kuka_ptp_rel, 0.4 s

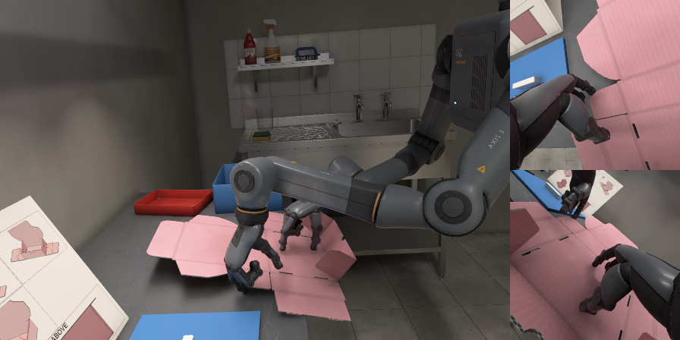R joints 5 29 -48 106 -5 -43 40, 509 -36 20, 21 13 -97, 88 40 24, 50, tips 16 1 124, 28 92 125, 6 44 75, -13 40 66. L joints 28 12 -18 79 15 -96 51, 582 167 41, -44 -23 -87, -77 -39 50, 47, tips 17 -4 123, 27 -89 125, 6 -44 75, -13 -41 67. Torso joints 772. Base. Camera 475 931 469, 13 -96 -25, -99 -11 -7

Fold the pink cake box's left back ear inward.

R: PTP_REL {A1 -0.08, A2 0.04, A3 0.01, A4 0.04, A5 -0.05, A6 0.07, A7 0.02}
R: GRIP(52.5)
R: SET_thumb({thumb_x 0.7, thumb_y -1.1, thumb_z 0.1})
L: PTP_REL {A1 -1.31, A2 1.87, A3 -2.46, A4 4.47, A5 1.92, A6 -1.80, A7 2.61}
L: GRIP(46.3)
